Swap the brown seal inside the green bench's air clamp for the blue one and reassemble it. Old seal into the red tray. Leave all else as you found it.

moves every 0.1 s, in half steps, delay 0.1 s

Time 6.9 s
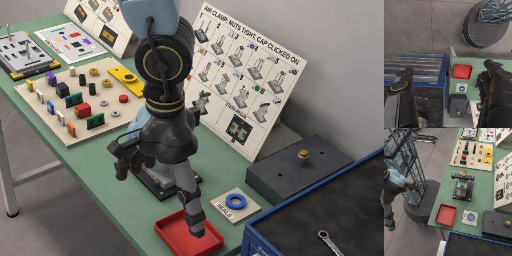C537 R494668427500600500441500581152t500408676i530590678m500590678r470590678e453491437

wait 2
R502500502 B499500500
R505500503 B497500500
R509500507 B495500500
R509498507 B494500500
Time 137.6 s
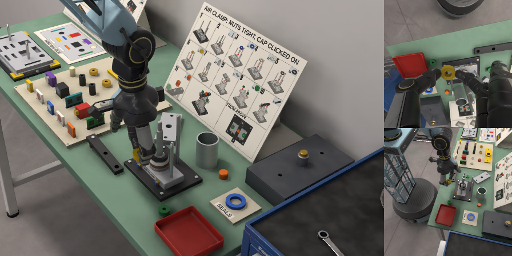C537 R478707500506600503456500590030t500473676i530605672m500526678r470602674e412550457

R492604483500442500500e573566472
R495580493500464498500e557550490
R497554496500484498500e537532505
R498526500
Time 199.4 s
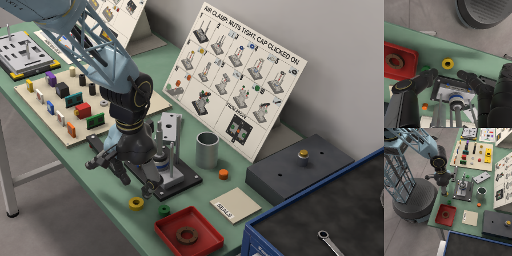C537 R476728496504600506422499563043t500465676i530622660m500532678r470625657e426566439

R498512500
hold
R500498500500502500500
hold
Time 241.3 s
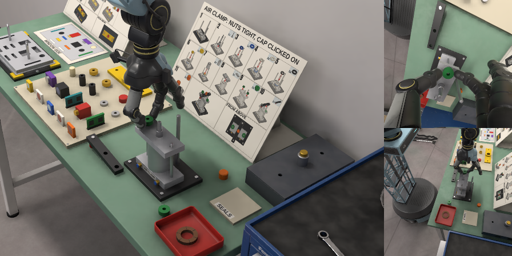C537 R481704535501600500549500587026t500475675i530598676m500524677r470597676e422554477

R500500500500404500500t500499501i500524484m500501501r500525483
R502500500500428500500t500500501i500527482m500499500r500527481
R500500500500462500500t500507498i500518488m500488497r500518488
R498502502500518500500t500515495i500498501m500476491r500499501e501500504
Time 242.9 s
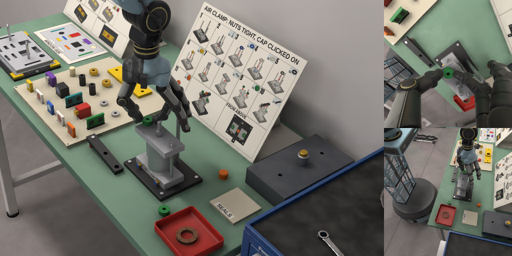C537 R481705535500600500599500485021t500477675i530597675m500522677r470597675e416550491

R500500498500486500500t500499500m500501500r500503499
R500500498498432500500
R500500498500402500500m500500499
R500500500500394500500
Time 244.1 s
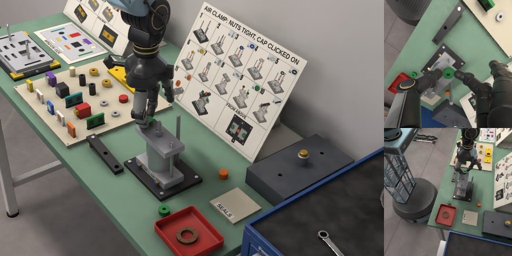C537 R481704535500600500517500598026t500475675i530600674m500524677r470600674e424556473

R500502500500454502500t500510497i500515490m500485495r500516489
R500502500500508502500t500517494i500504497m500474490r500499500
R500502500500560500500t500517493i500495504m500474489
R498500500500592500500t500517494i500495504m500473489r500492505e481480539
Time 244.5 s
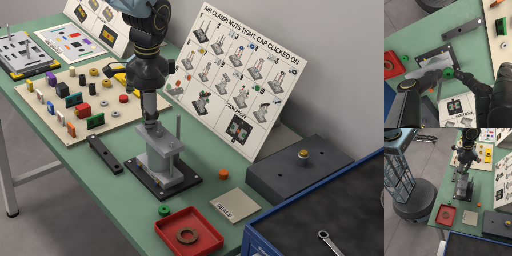C537 R481705535500600500485500599022t500477675i530616664m500522677r470617663e427558469

R500500500500604500500i500495504r500492505
R500500500500606500500i500495503r500492505
R500500500500604500500r500493504e478482545
R500500500500604500500i500499501r500493504
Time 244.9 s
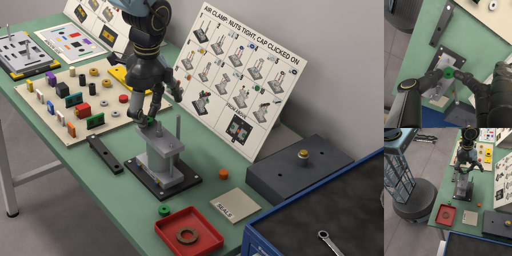C537 R481705535500600500553500585021t500478675i530609669m500522677r470606670e422554478

R500500500500604500500r500493504
R500500500498604500500e481488541
R502500498500604500500r500494503
R502500498500604500500t500515494m500475490
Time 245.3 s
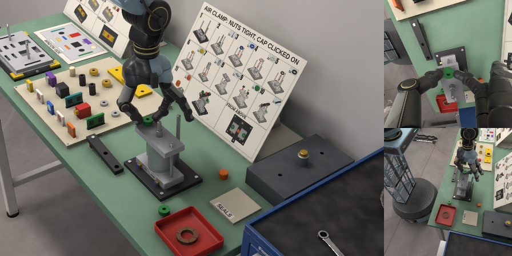C537 R481705535500600500597500525021t500478675i530606672m500522677r470599674e418551487

R500500498500584498500t500508497i500501500m500488496r500499500
R500500498498552498500t500501500i500499500m500501500r500503499
R500500498500498500500t500499500i500499500
R500500498500440500500i500499501e514506472
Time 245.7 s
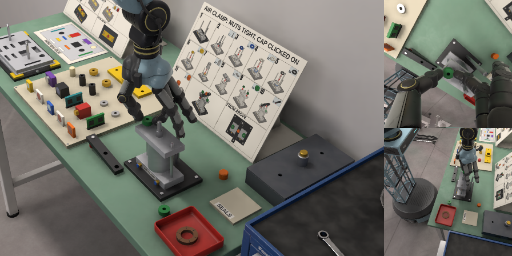C537 R481704535500600500594500467022t500477675i530606672m500523677r470596675e415549494

R500502498500404500500i500497502m500500499
R500500498500394500500i500497502
R500500502500394500500i500501500
R500500500500396500500i500502499m500499500e520514455
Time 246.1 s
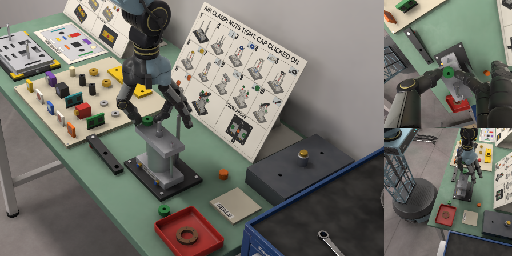C537 R481705535500600500598500522026t500476675i530603673m500525677r470599674e418551487

R500500500500396500500t500501499i500502499
R500500500500396500500
R500500500500396500500m500498500
R500500500500398500500e525520450
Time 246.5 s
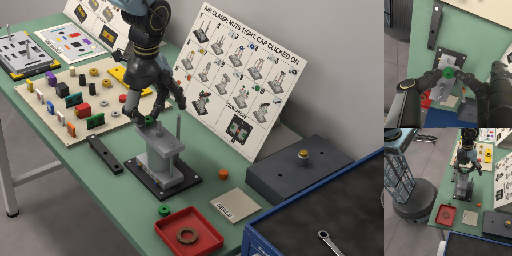C537 R481705535500600500555500583026t500476675i530606672m500525677r470599674e422554478

R502500500500400500500
R502500500500418500500i500518486m500496500r500525483
R500502500500446500500t500508498i500515488m500485496r500519488
R498500500500496500500t500515495i500509493m500475490r500508495
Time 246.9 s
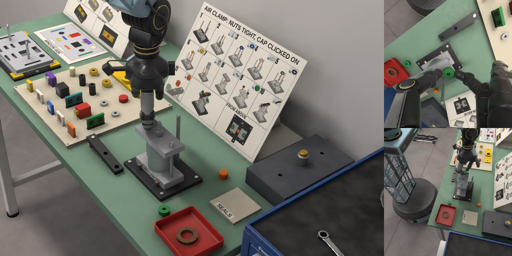C537 R481705535500600500489500599025t500476675i530608670m500524677r470603672e426557469

R500500500500552500500t500517494i500498501m500475489r500492505
R500500500500588500500t500517494i500496503m500474489r500492505
R500500500500602500500i500497502r500492505e479482539
R500500500500604500500i500499501r500492505
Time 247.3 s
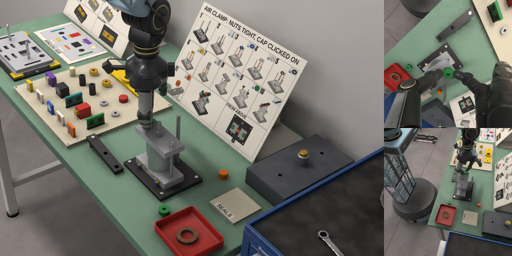C537 R481705535500600500514500599021t500478674i530610669m500522677r470609668e425556473

R500500500500604500500r500492505
R500500500500604500500i500501499r500492504
R500500500502604500500r500492504
R500502498500604500500
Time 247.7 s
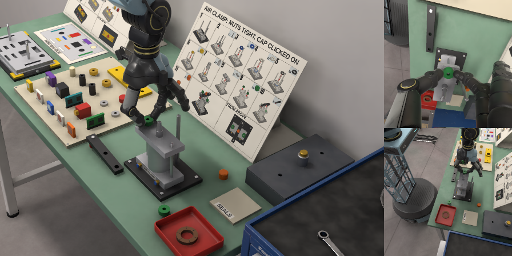C537 R481705535500600500578500563021t500478674i530608670m500522677r470601673e420552482

R500502500500604500500i500497502e483490539
R500500500500604500500i500495503r500498501
R500500498500586500500
R500502498500546500500
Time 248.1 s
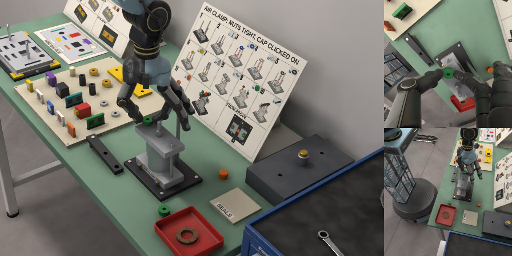C537 R481705535500600500600500492021t500478674i530606671m500522677r470595676e417550491

hold
R500500498i500498501
hold
R500500498498502498500t500509497i500499500m500485495
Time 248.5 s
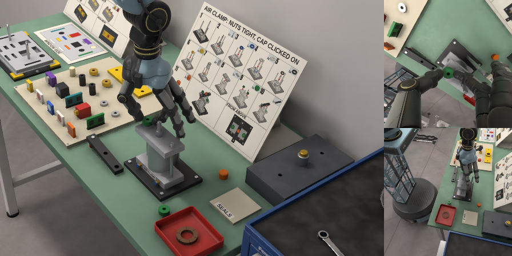C537 R481705535500600501596501471021t500478675i530603673m500522677r470595676e415550493

R500500498498512498500t500501500i500501499m500498500
R500500498500498500500t500499500i500502499m500501500
R500502498500452500500
R500502498500412500500m500500499e519508461
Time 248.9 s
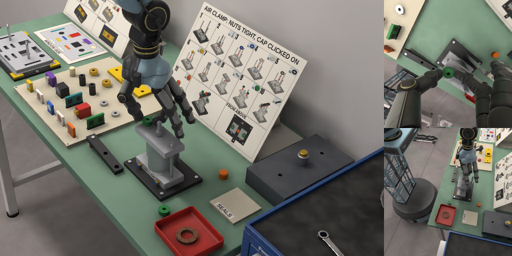C537 R481704535500600500595500469024t500477675i530603673m500524678r470595676e415550494

R500500500500396500500
R502500500500394500500
R500500500500396500500
R500500500500396500500m500498500e522514453
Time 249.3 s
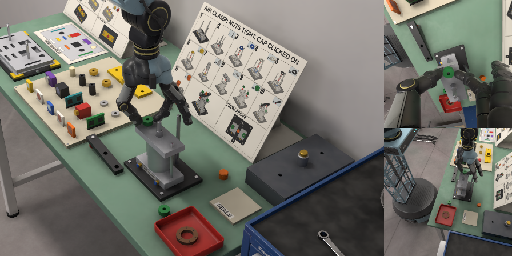C537 R481705535500600500593500537025t500476675i530604672m500524677r470595676e419551486

R500500500500396500500
R502500500500396500500
R500500502500398500500
R498500500500400500500e523524450
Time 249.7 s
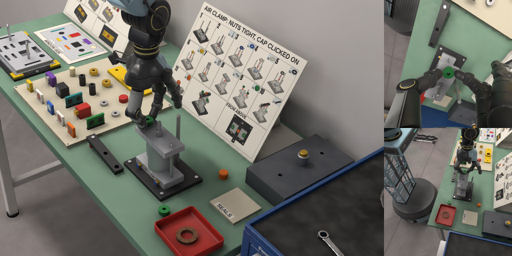C537 R481705535500600500542500591025t500476675i530604673m500525677r470595676e423554476

R500500500500412500500t500503499i500520486m500494498r500528482
R502500500500440502500t500510497i500514490m500484495r500523487
R500500500500484500500t500517494i500503497m500474489r500510494
R500502500500540500500i500492505m500474489r500493505
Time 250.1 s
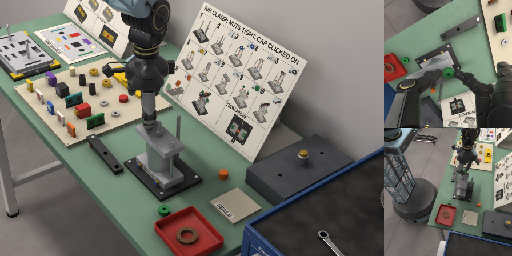C537 R481705535500600500482500598023t500476675i530616664m500523677r470614665e427558468

R498500500500582500500t500517494m500474489r500494505
R500500500500600500500i500492505r500499500
R500500500500604500500i500492505
R500500500500606500500i500492505r500502498e481484541
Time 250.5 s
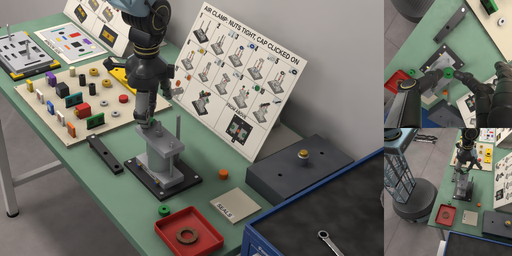C537 R481705535500600500528500596021t500478675i530608669m500522677r470606671e424555475

R500502500500606500500i500492504
R500502500500604500500i500493504
R500500500500604500500
R500500498500604500500
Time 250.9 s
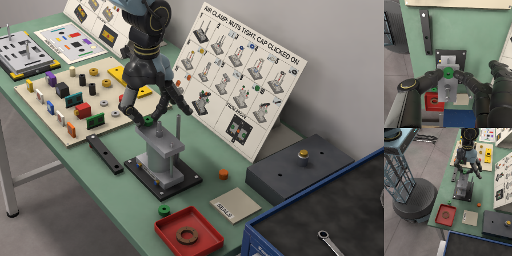C537 R481705535500600500587500550021t500478675i530598675m500522677r470602674e420552484

R500500498500604498500
R500500498500594498500t500511496m500482494r500504498e484494532
R500502498500564500500t500503499m500496499r500501499
R500502498500522500500t500499500i500501500m500500499r500501500
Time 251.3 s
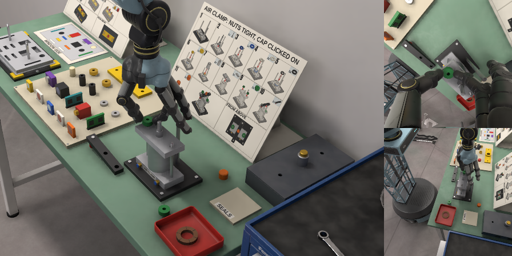C537 R481705535500600500598500479021t500478675i530596676m500522677r470603674e416550492

R500500498500464500500m500501500r500499501
R500500498500418500500t500499500r500496503
R500500498500396500500
R500500500500394500500t500499500i500505497r500504498
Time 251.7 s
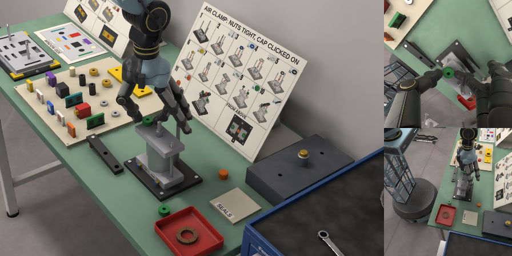C537 R481705535500600500600500494025t500476675i530597676m500524677r470603673e417550490

R500500502500394500500t500499500e522512455
R500500502500394500500
R500500500500396500500
R500500500500396500500
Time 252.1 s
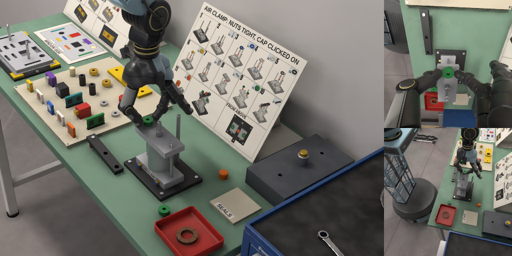C537 R481705535500600500575500566026t500475675i530602673m500525677r470604673e421553481

R500500500500398500500e523520448
R500502498500400500500
R500500498500408500500t500500501i500523484m500500501r500520484
R500500500500434500500t500499500
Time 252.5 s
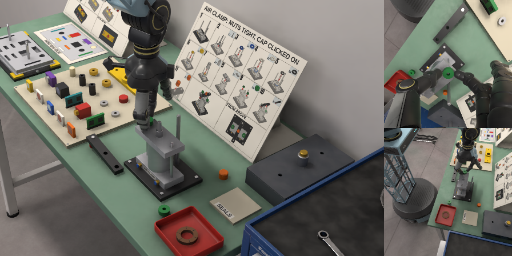C537 R481705535500600500511500599027t500474675i530602673m500524677r470605672e425556472

R500500500t500506498i500514489m500489496r500515488
R500502500500528500500t500515495i500497502m500477491r500504497
R500502502500576500500t500518494i500492506m500471488r500497502
R500500500500600500500i500492506m500473489r500494504e479480541
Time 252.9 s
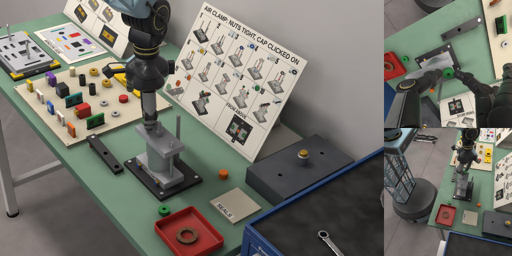C537 R481705535500600500489500599022t500477674i530620661m500523677r470618663e426558469

R500498500500606500500t500516494i500492505r500493505
R500500498500606500500i500492505r500492505
R500500500500604500500i500492505r500492505
R500500500500604500500i500492505r500492505
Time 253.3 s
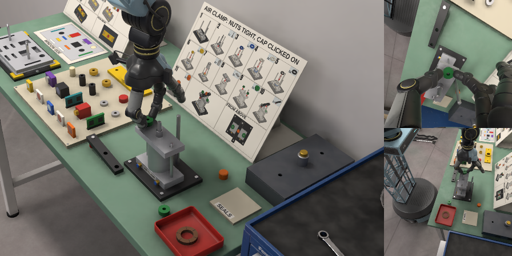C537 R481705535500600500559500581021t500477674i530610668m500522677r470611668e422554479

R500500498500604500500i500492505r500492505e481488537
R500500498500604500500i500492504r500493504
R500500498500604500500i500492504
R500500498500598500500t500512496i500496502m500480493r500499500
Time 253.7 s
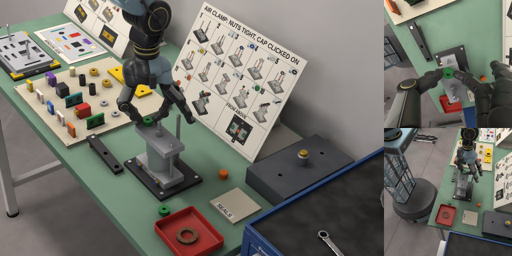C537 R481705535500600500598500518021t500477674i530601673m500522677r470601674e418551487

R500500498500572498500t500504499i500502499m500493498r500502499
R500500498500534498500t500499500i500505498m500501500
R500500498500474500500
R500500498500422500500e517506465
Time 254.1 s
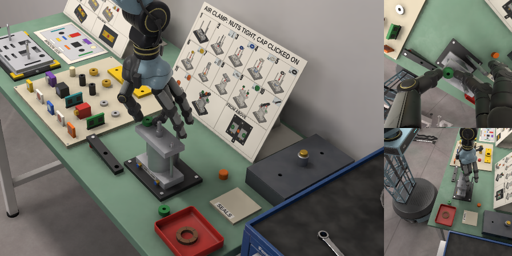C537 R481705535500600500594500467023t500476675i530599674m500523677r470601674e415550494

R500500498500398500500
R500500500500394500500
R500500502500394500500
R500500500500396500500e520514453
